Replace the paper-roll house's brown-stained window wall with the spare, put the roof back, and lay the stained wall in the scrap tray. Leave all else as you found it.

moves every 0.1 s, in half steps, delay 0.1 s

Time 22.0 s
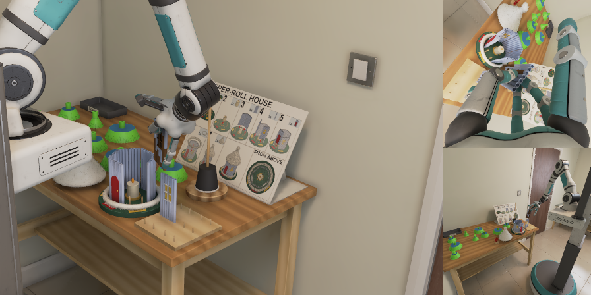C522 R471640607459563566581491558006t500489646i596469642m506509646r493509647l410471645e456511546

R527568437481484496500
R526570443484486498500
R521572453488488497500
R516574464490492497500
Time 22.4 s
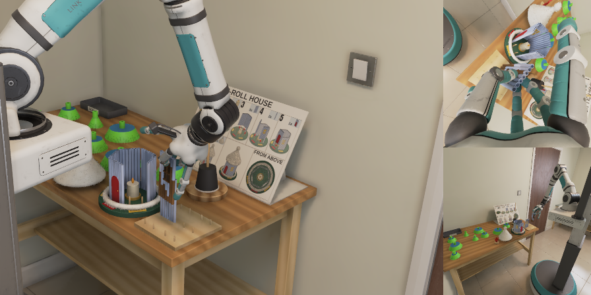C522 R477656594453571553573497569006t500489646i596469642m506509646r493509647l410471645e467520546

R508562477494496497500
R503542490496498498500
R500520496
R498506500
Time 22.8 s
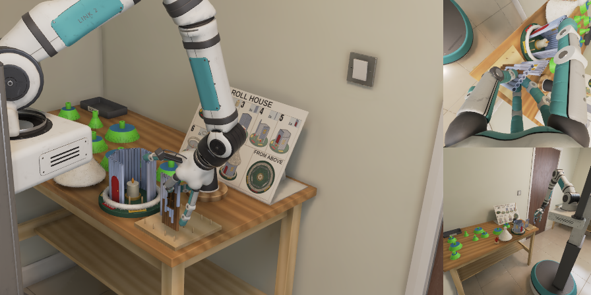C522 R479668589452573548570499571006t500489646i596469642m506509646r493509647l410471645e473528547

hold
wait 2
R498498498
Rt500509495m495492495
R496498498
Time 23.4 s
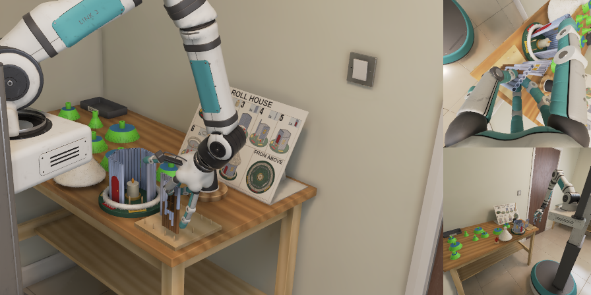C522 R479669590452574548570499571006t500489646i596469642m507509646r493509647l410471645e473528547

hold
R498498500
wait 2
R498500500
R498502500502500498500
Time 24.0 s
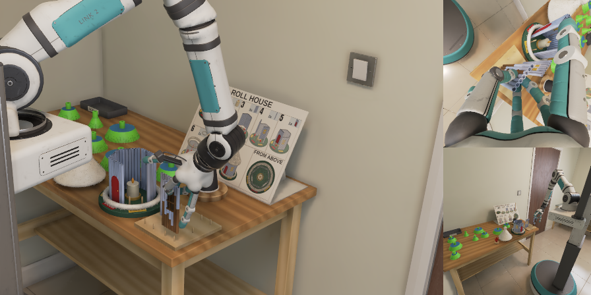C522 R478669590452574548570499571006t500489646i596469642m507509646r493509647l410471645e472528547

R498506500
R498512498
R498514498
R498516498
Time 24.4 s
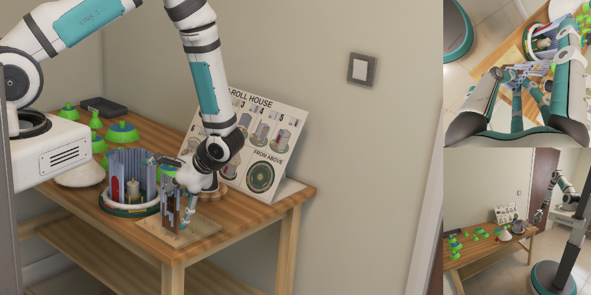C522 R478671590453574548570498571006t500489646i596469642m507509646r493509647l410471645e474530547

R500516498
R500518498
R498514498
R498508500
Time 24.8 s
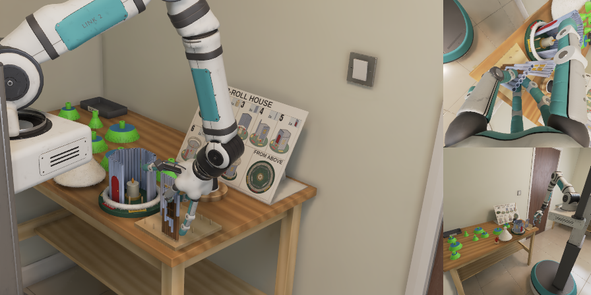C522 R478675590453574548570498571006t500489646i596469642m507509646r493509647l410471645e476533548

R498504500
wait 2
Rt500507496m496494496r504494496
Rt500502499m499498499r501498499
Rt500499500m500501500r500501500
hold
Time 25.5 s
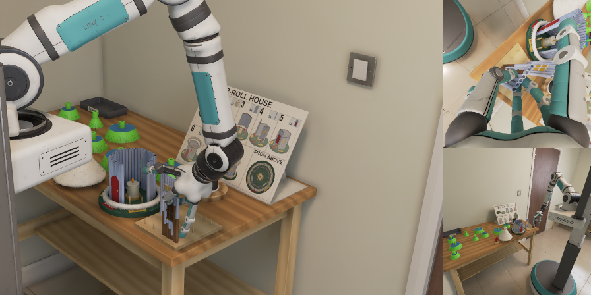C522 R478676590453574548570498571010t500486647i596469642m508511647r492510647l410471645e476533548

Rt500499500m501501500r499501500
hold
Rt500497500m502502500r498502500
Rt500493499i505498496m504505499r496506499l492498496
Ri509497493m504505500l487496492
Rt500496500i510497493l484495489
Ri511496491l485495489
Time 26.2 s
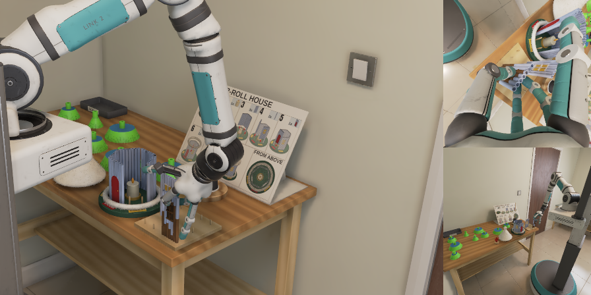C522 R478676590453574548570498571021t500480646i602467638m511515646r489515646l402468641e476533548

Ri508497493
Ri505498495l493498495
Ri504499496l496498496
hold
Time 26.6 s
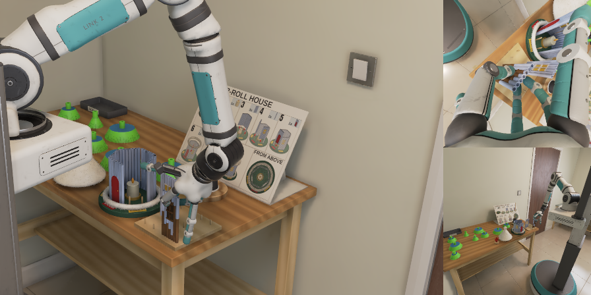C522 R478676590453574548570498571024t500480647i608465634m512516647r488516646l389464631e476533548

hold
R501482494t500497500m502504500r498503500
R507462491t500493500m504506500r496506500l498500498
R513442493t500493500m504507500r495506500
